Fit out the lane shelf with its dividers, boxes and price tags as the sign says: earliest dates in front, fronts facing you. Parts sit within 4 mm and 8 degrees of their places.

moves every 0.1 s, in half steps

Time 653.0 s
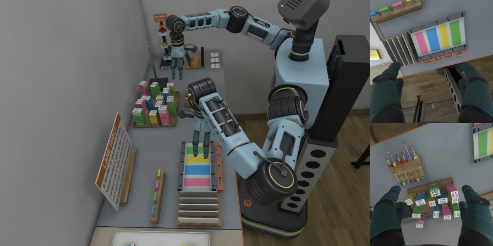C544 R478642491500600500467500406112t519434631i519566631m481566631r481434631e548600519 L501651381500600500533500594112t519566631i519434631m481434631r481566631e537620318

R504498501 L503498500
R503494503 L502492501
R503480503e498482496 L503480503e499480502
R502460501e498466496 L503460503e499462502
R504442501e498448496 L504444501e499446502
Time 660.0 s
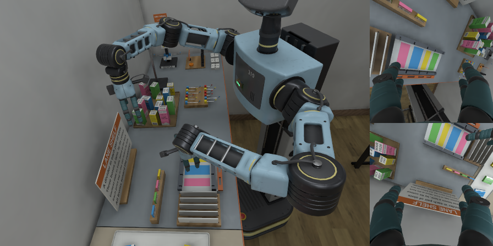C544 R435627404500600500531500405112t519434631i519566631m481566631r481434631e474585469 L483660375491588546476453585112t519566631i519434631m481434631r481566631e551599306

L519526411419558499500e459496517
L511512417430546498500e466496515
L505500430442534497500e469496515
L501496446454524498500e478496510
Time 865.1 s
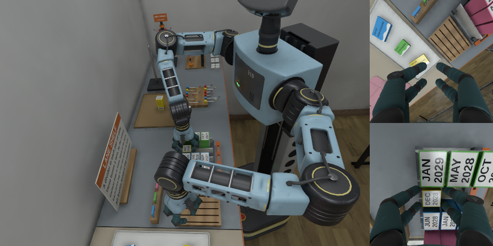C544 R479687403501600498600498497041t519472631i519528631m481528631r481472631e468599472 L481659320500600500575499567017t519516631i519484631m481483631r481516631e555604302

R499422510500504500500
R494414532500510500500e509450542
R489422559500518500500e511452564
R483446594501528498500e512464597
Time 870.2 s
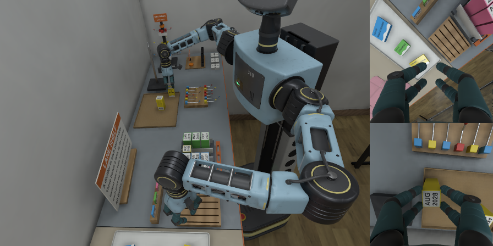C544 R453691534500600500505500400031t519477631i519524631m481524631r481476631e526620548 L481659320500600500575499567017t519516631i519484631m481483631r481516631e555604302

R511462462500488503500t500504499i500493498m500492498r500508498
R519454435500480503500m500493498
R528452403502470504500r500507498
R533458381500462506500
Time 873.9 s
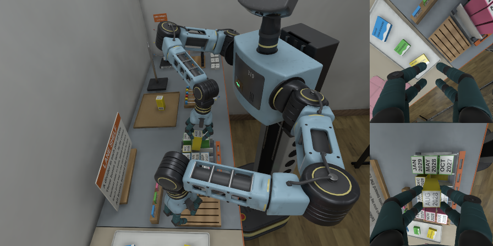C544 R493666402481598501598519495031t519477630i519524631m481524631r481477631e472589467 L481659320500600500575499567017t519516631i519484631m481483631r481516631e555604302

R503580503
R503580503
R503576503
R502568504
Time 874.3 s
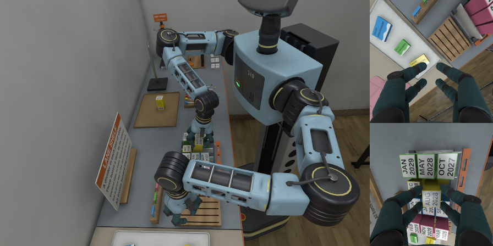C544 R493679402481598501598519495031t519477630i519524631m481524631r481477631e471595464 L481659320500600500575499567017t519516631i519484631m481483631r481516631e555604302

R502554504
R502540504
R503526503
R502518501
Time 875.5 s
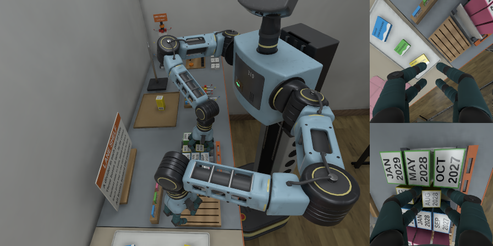C544 R494688402481598501598519495031t519477630i519524631m481523631r481477631e470600462 L481659320500600500575499567017t519516631i519484631m481483631r481516631e555604302

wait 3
Rt500504499i500494498m500493498r500506498
Rt500500499i500499500m500501500r500500501
Rt500498500i500502500m500502500r500498500
Rt500496500i500504500m500504500r500496500
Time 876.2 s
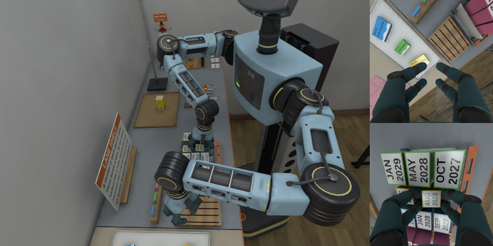C544 R493688402481598501598519495034t519475630i519525631m481525631r481475631e470600462 L481659320500600500575499567017t519516631i519484631m481483631r481516631e555604302

hold
hold
Rt500498500
Rm500501500r500499500
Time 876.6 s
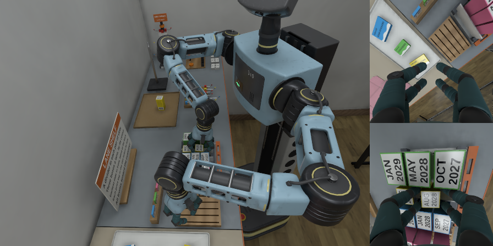C544 R493688403481598501598519495040t519472630i519528631m481528631r481472631e470600462 L481659320500600500575499567017t519516631i519484631m481483631r481516631e555604302

R502494501e501490498
R502484501
R500462503i500501500
R500434503
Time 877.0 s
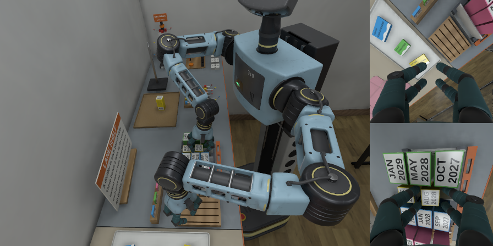C544 R493686402481598501598519495041t519472630i519528631m481528631r481472631e471598462 L481659320500600500575499567017t519516631i519484631m481483631r481516631e555604302

R495412512499504502500
R487406528497510500500m500501500
R474420554495522496500
R457446584494538495500
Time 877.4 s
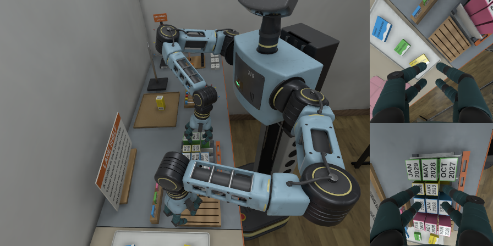C544 R492672406481598500598519490041t519472630i519529631m481529631r481472631e470591470 L481659320500600501575499567017t519516631i519484631m481483631r481516631e555604302

R443470609492550493500
R435490626491556495500
R432500631491560495500e520510662
R432506634492562493500e534518663
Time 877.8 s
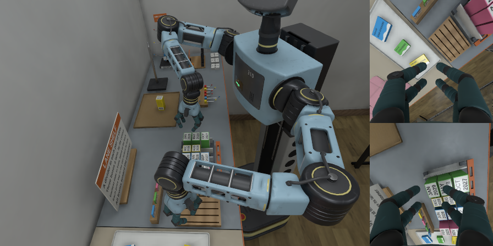C544 R483669420484599500593515467041t519471630i519529631m481529631r481472631e471591493 L481659320500600501575499567017t519516631i519484631m481483631r481516631e555604302

R431510636492562493500e549524658
R431512636494562492500
R430514635494562492500
R430514635494562492500
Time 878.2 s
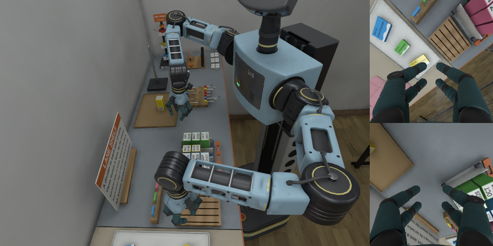C544 R472670441488599500577509437041t519471630i519529631m481529631r481472631e479596518 L481659320500600501575499567017t519516631i519484631m481483631r481516631e555604302

R431516636495562493500
R430516637497564495500
R431516636497564495500
R430516637498564493500
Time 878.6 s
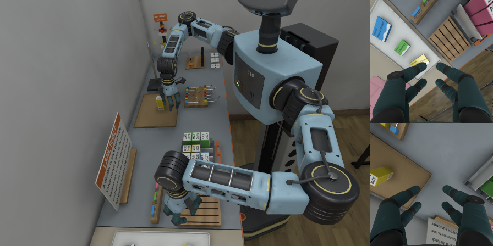C544 R459672464492600499549503413041t519471630i519529631m481529631r481472631e493604534 L481659320500600500575499567017t519516631i519484631m481483631r481516631e555604302

R431516636498562493500
R430516637498562493500
R431516636500562494500
R434518633501562493500
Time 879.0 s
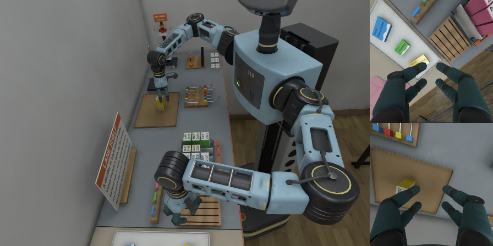C544 R448675485497600499517500402041t519471630i519529631m481529631r481472631e502609541 L481659320500600500575499567017t519516631i519484631m481483631r481516631e555604302

R441526618502554494500
R452538596501544496500
R468544568501530498500
R483544538501518498500
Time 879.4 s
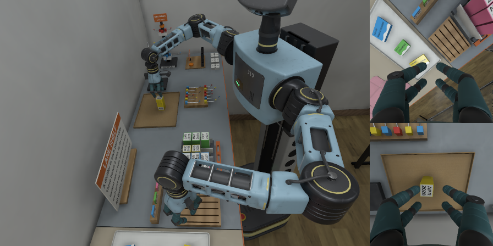C544 R439680501500600499492499400041t519471630i519529631m481529631r481472631e504610542 L481659320500600500575500567017t519516631i519484631m481483631r481516631e555604302

R494534519
hold
hold
hold
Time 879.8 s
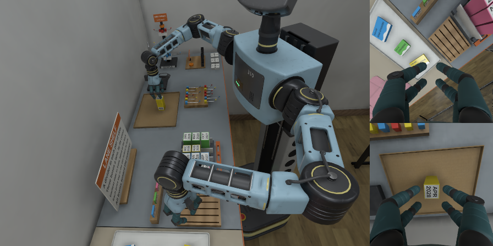C544 R438684504500600500488500401041t519471630i519529631m481529631r481472631e503610541 L481659320500600500575500567017t519516631i519484631m481483631r481516631e555604302

hold
R503500500
hold
hold
R503498497
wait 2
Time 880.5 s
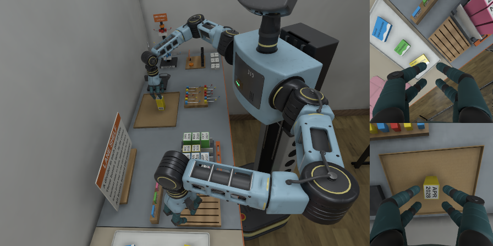C544 R439684503500600500488500401041t519471630i519529631m481529631r481472631e503610541 L481659320500600500575499567017t519516631i519484631m481483631r481516631e555604302

hold
hold
R503508500
R503518500
R504528501
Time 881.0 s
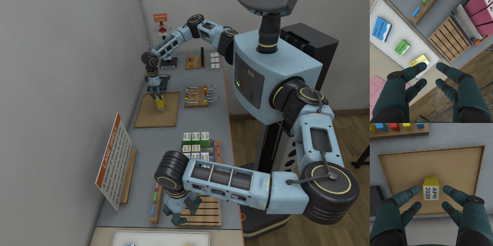C544 R439686503500600500488500401041t519471630i519529631m481529631r481472631e502610541 L481659320500600500575500567017t519516631i519484631m481483631r481516631e555604302

R504534501t500504500i500496500m500496500r500504500
R503530500
R503524500m500496500r500504500
R503514500t500500501r500502500
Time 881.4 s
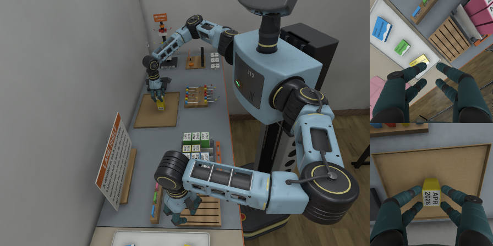C544 R439690503500600500488500401035t519475630i519526631m481526631r481475631e501611541 L481659320500600500575500567017t519516631i519484631m481483631r481516631e555604302

Rt500503500i500493499m500493499r500507499
Rt500507498i500488497m500488497r500512497
Rt500508498i500488497m500488497r500513497
hold
Rm500489497
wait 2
R503488497502496501500
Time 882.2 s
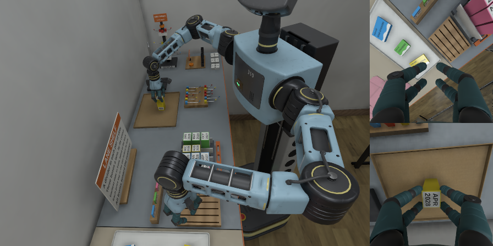C544 R439691503500600500488500401031t519476630i519524630m481524631r481477631e501611540 L481659320500600500575499567017t519516631i519484631m481483631r481516631e555604302

R507478492502488501500
R515464476500468503500
R529456459500446503500
R541456440500422503500
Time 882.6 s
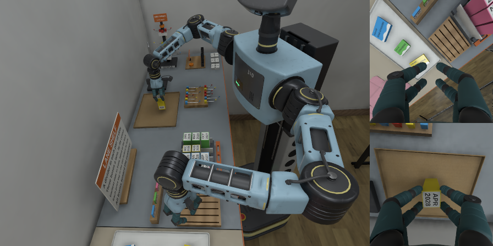C544 R441687500499600500502500400031t519476630i519524630m481524631r481477631e503611541 L481659320500600500575499567017t519516631i519484631m481483631r481516631e555604302

R548460428502404504500
R553466419503392503500
R556470416503386503500
R557470415503384503500
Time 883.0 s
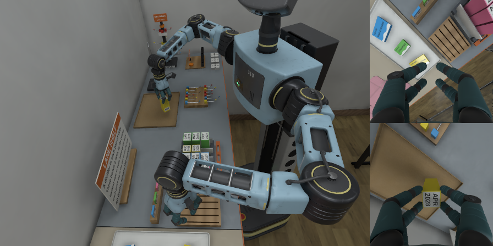C544 R449681487496600501561503421031t519476630i519524630m481524631r481477631e503610541 L481659320500600500575499567017t519516631i519484631m481483631r481516631e555604302

R557470415505384504500
R557470415505384504500
R557470415505384504500e467482477
R556470416506386502500e461476475
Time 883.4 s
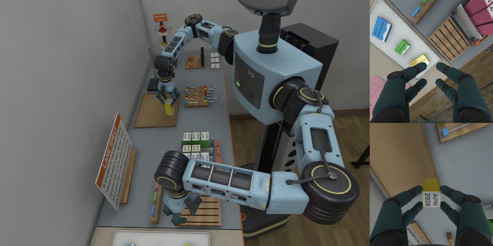C544 R458676473494600500596506473031t519476630i519524630m481524631r481477631e499609539 L481659320500600500575499567017t519516631i519484631m481483631r481516631e555604302

R556470416507386504500
R556470416507386504500
R556470416509384502500
R559470416510384503500
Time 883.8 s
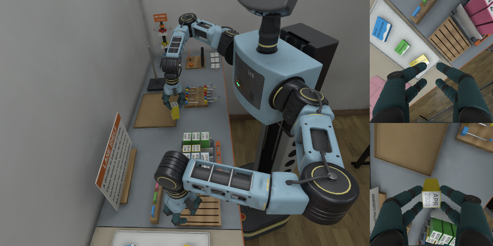C544 R466671460491600501593508535031t519476630i519524630m481524631r481477631e492605533 L481659320500600500575500567017t519516631i519484631m481483631r481516631e555604302

R559472416510384503500e439464432
R557472415510386503500
R556470416511386502500
R556470416511386502500
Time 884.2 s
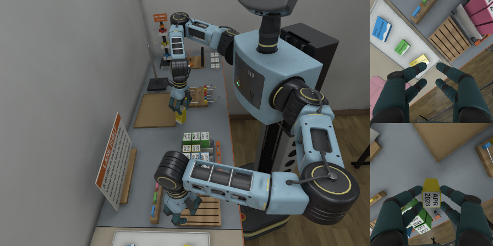C544 R474667448489599501561506579031t519476630i519524630m481524631r481477631e482599522 L481659320500600500575500567017t519516631i519484631m481483631r481516631e555604302

R557470418513386503500
R557472418513386503500e457462400
R559472416513386503500e463462392
R557476415514386502500e469466389
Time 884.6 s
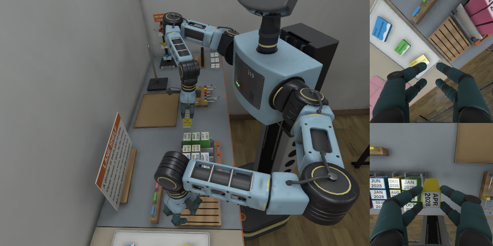C544 R484662433486599501494498600031t519477630i519524630m481524631r481477631e474593507 L481659320500600500575499567017t519516631i519484631m481483631r481516631e555604302

R557480415516386503500
R556486416517386502500
R556492416517386502500
R556496416517386502500
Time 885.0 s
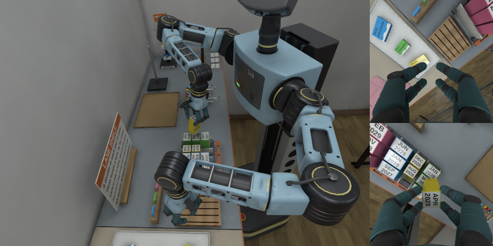C544 R492660419484599502437488577031t519477630i519524630m481524631r481477631e470589488 L481659320500600500575499567017t519516631i519484631m481483631r481516631e555604302

R556498416519388503500
R553500419519390503500e508498389
R551502425516398503500e514498401
R542502439513416500500
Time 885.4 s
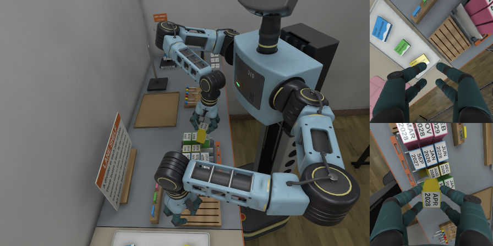C544 R500660408481598503407481533031t519477630i519524630m481524631r481477631e471589470 L481659320500600500575499567017t519516631i519484631m481483631r481516631e555604302

R531502455510438501500
R518502476504464501500
hold
hold
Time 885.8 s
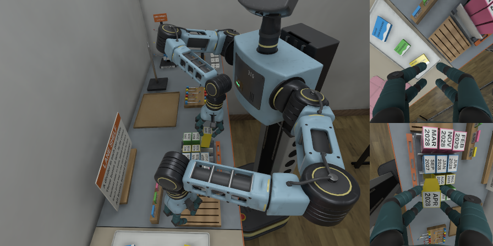C544 R504661402480598502402480506031t519477630i519524630m481524631r481477631e473589463 L481659320500600500575499567017t519516631i519484631m481483631r481516631e555604302

hold
R502498501
hold
R502500501500500500500
R500502503
R500508503
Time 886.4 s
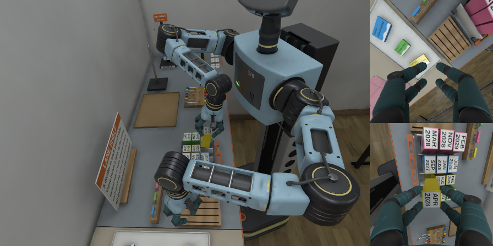C544 R504661402480598501402480505031t519477630i519524630m481524631r481477631e473589462 L481659320500600500575499567017t519516631i519484631m481483631r481516631e555604302

R502522501
R502540501502502501500
R503558503
R503572503
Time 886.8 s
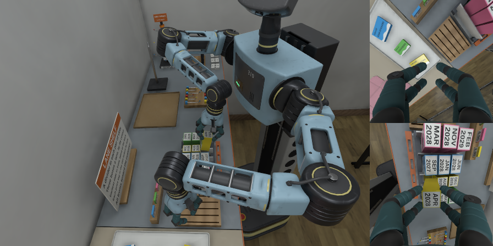C544 R504666401480598502402480506031t519477630i519524630m481524631r481477631e473592461 L481659320500600500575499567017t519516631i519484631m481483631r481516631e555604302

R502578504
R502582504
R502576504
R502568504
